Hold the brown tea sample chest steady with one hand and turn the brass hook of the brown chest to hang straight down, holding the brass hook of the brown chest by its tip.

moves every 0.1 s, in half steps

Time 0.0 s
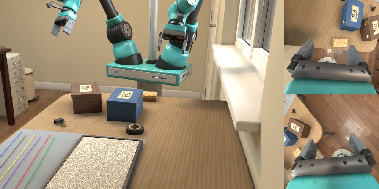C519 R399549627474581447424517563094 L530558573480579441402489519094

L500500500500500500496
R500502496503492508500 L494502499
R500506488506480517500 L487504494501498502500
R500510481509468530500 L478506491504496502500
R501512476513458539500 L469510489505496504500
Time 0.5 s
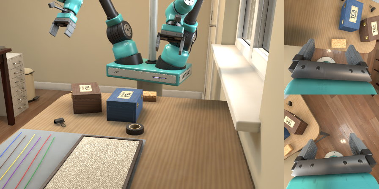C519 R399551624471579446413501549094 L526559572480579443402488517090

R500514474514454545500 L468512487505496504500
R499514472514452545500 L465510486503496505500
R501514471514452545500 L466510488503496505500
R502514473515452547500 L466510488506496506500
R502514473513454546500 L467510485506496506500
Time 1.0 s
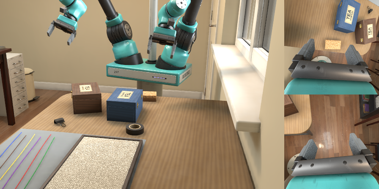C519 R399555616463572441410456503094 L517562568479581445402483512090

R501514471513452546500 L465510486505498504500
R502514470514452548500 L466510488505498504500
R501514471514454548500 L468510487503496505500
R502514470513454546500 L467512485503496505500
R501514471513454546500 L465510486505496504500
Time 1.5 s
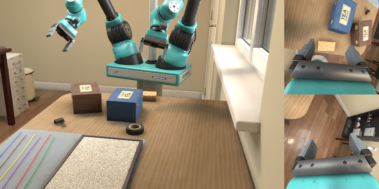C519 R399559608462563432446425462094 L508565565477582448403478508090

R504514472511454547500 L466510488505496504500
R504516469512454549500 L466510488503496505500
R502514470511454547500 L468510487503496505500
R502516470509452549500 L465510486505496504500
R504516469506452548500 L466510488505496504500
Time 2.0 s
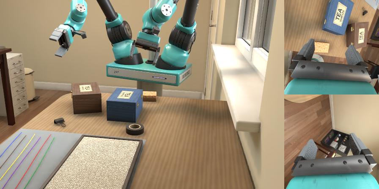C519 R400563600469554422506419442094 L498568561476584451403474504090

R505516466506452548500 L466512488506496506500
R503516467506454548500 L467510485504496507500
R504518469505454549500 L467510485503496505500
R506518468502452548500 L465510486505496504500
R508516467501452547500 L466510488505496504500
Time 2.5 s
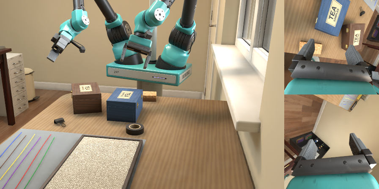C519 R401567590484546413564438455094 L489571558474585454405470498090

R505516466501452547500 L468510487503496505500
R505518466498450546500 L466510488503496505500
R505518466495450545500 L466510488505496504500
R505520466494452546460 L466510488505496504500
R506520465489452547460 L467512485505496504500
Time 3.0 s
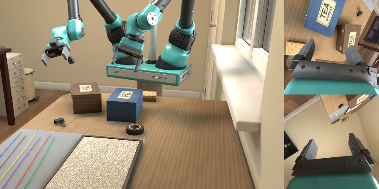C519 R403572581506540409597475495086 L480574554473586456406466493090

R508520467488450545460 L467510485503496505500
R508518467488450545460 L466510488503496505500
R505518466487452546460 L466510488505496504500
R506520468483452544460 L466510488506498506500
R505520466481452545460 L465510486504498507500
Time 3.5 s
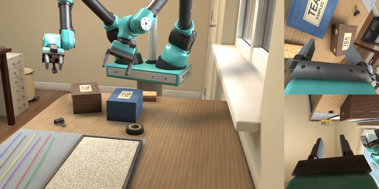C519 R405578572532537413589519540041 L471576551470586459408463488090

R503520467481452545466 L467512485503496505500
R504518469480452543500 L467510485505496504500
R502520470478452544500 L466510488505496504500
R502520470477452545500 L466510488503496505500
R502520470475454544500 L466510488503496505500
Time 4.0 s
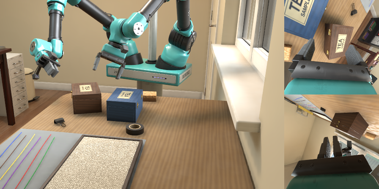C519 R407583563553539424547561564012 L461579547468587462410460483090

R502518470476454544500 L467510485505496504500
R502518473477454545500 L465510486505496504500
R502520473477454545500 L465510486505496504500
R502516477480462539500 L472508489503496505500
R501514483486472530500 L478506491503498505500
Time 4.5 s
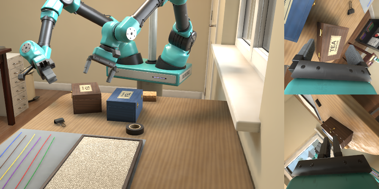C519 R408588556563548439493582557012 L453582544466587464412457478090

R501506490492482517500 L488504496
R500504496 L494502499
R499500498498500501500
L500500500500498500500
hold
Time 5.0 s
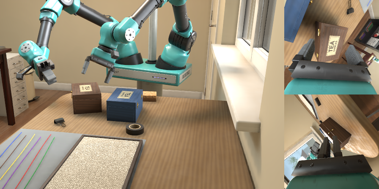C519 R408589555564549441486583554012 L452582544466587464413457477090

hold
L500504500
R505502497500498500500 L494520499
R512504493499498498500 L487536499500502500500
R518506487499496498500 L486548500
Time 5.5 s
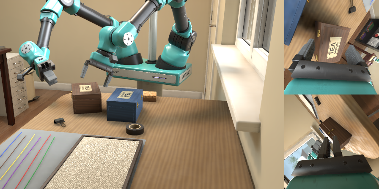C519 R409589554565549441486583554012 L450587543466587465413457478090

R521504484499496498500 L486548500
R524506485500496496500 L488542500
R524506485500496496500 L491532501
R521506484499496498500 L496524500
R521506484499496498500 L497518499
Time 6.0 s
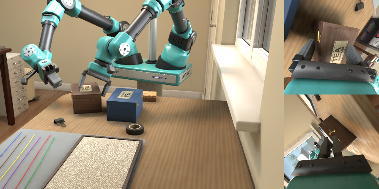C519 R415591550568547444486584552012 L448597543466587465413457478090

R522506486498496497500 L499514498
R522506486498496497500 L500512500500500500494
R518506487499496498500 L500516500
R512504490 L500518500
R506502494
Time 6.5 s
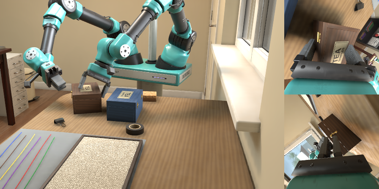C519 R420592547571545445486585551012 L447598543464586464414455478086

R502500499499500498500
hold
hold
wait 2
R511510484
R520518468
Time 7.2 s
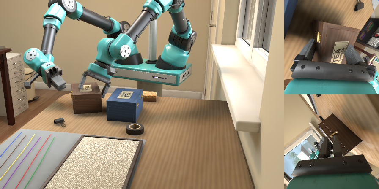C519 R421593546571544445486585551012 L447598543464586464414454478086

R525522461
R523518465
R522514479
R516506492500500500500
R512504500
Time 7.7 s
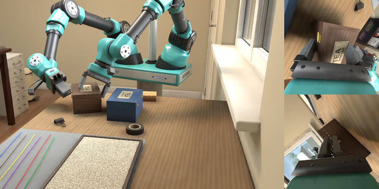C519 R427597539571544446486585551012 L447598543464586464414454478086

R507504500
R504504500
R503506501
hold
hold
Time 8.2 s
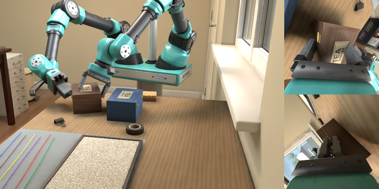C519 R428598539571544445486585551012 L447598543464586464414454478086

hold
R502502496504502502500
R502502492508502505500
R501502490510502505500
R501502490509504506500
R502502492508504505500
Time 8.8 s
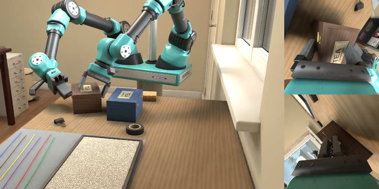C519 R428598537568550447484581557012 L447598543463586464414454478086

R502500492508504505500
R502500492508504505500
R502502492508504505495
R500504493508504505500
R500506493508504505500
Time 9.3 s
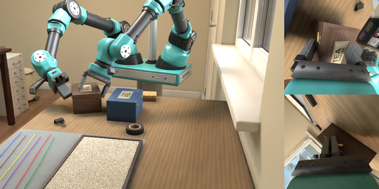C519 R429598535564557449483576563003 L447598543463586464414454478086

R500508493508504505500
R500508496508502505500
R501506497
R501506497501502502506
R496504498
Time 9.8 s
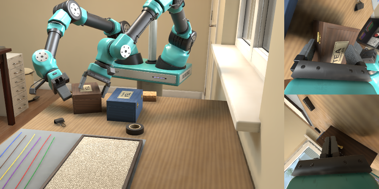C519 R429600534561562450482572567006 L447598543463586464414454478086

R492502498497500499500
R491502496488498496500
R493504497478496491515
R497506499472496489500
R498506501469496489500
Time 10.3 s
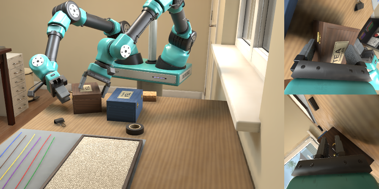C519 R427601534565550443485582555023 L447598543463586464414454478086

R497506499469496489500
R497506499471496492500
R500502500482498495500
hold
hold
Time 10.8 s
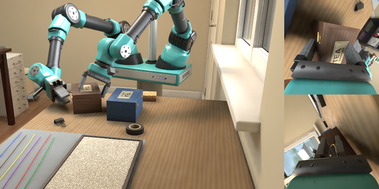C519 R426602534569534436490592538023 L447598543463586464414454478086

R507502496494500499500
R512504493489500497500
R514504496
R512502500
R507500500
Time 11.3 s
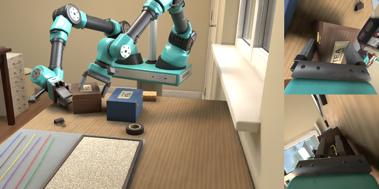C519 R429602533570530435491594533023 L447598543463586464414454478086

hold
hold
R500500500500500500487
hold
hold
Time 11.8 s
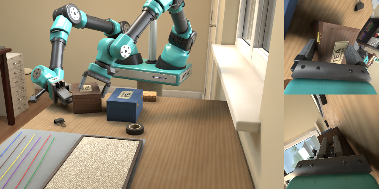C519 R429602533570530435491594533014 L447598543463586464414454478086

R502500499
hold
R502504499506502501496
R502508499509504504500
R502510499512504504500
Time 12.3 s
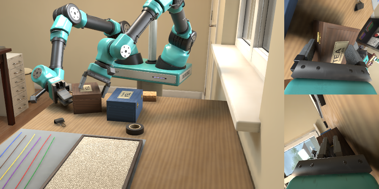C519 R429603533568533435490593536013 L447598543463586464414454478086

R500510500512504504500
R500512500513506506500
R500514500514506508500
R501512502513504506500
R499512503513504506500
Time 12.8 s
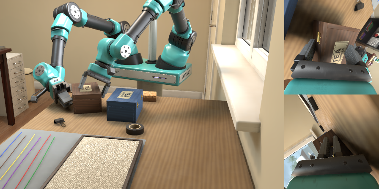C519 R429606533563544436487587548012 L447598543463586464414454478086

R499512506513504506500
R499510506513504506500
R498504508509502504500
R497500511506500501503
R497500514507500503500
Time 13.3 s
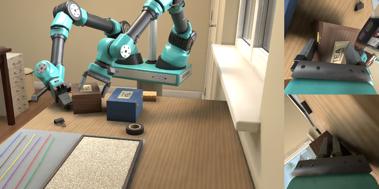C519 R428608535560552440485582556014 L447598543463586464414454478086

R496502517509500504495
R497504514511500503500
R498500508514500503500
R498498508514500503500
R497496511514500503500
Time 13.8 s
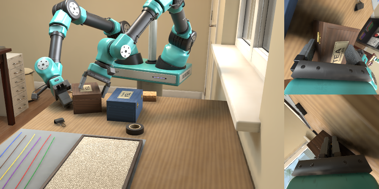C519 R427608538557561445483574565008 L447598543463586464414454478086

R499498513511498503500
R499498510508498502500
R499498506
R497496499502498499508
R488490500
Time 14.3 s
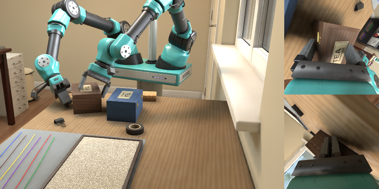C519 R426608540557565450481570569007 L447598543463586464414454478086

R479484504500500500500
R474468512
R474454519
R473448521
R477456519
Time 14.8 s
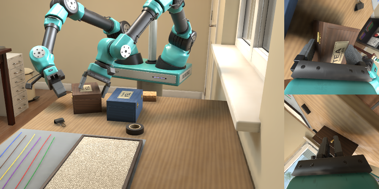C519 R420598544557565450481570569016 L447598543463586464414454478086

R484472512
hold
hold
hold
R498494504500500500540 L501512502
R496488509500500500540 L503504501
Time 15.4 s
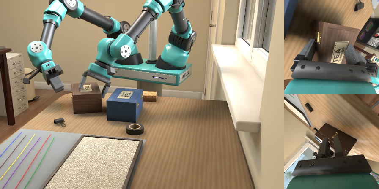C519 R418594546557565450481570569020 L447598543463586464414454478086

R493482516500500500540 L506492501
R491476520500500500540 L509478504500500496509
R489472524500500500540 L513452506
R488472526500500500538 L520432509
R488470526 L530416517
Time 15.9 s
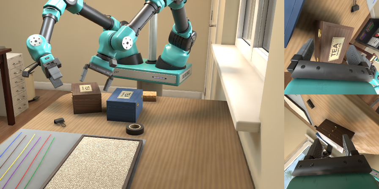C519 R415588551557565450481570569065 L450588544465587464413456478094

R488470526 L534410524
R490472525 L536416527
R491474522 L534428528502500499500
R493480519 L529444527
R493486511 L518462522
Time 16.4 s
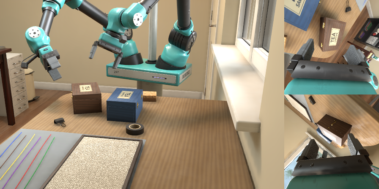C519 R412581558557565450481570569085 L459567551466587464413457478094

R499494506 L510480512
hold
R500500500
hold
hold
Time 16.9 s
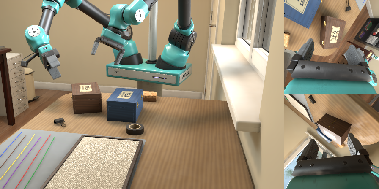C519 R412580559557565450481570569085 L461565553466587465413457478094

hold
hold
hold
hold
hold
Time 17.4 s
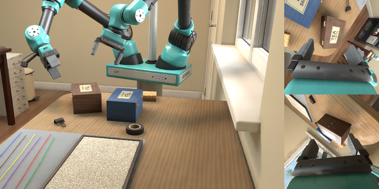C519 R412580559557565450481570569085 L461565553466587465413457478094

done
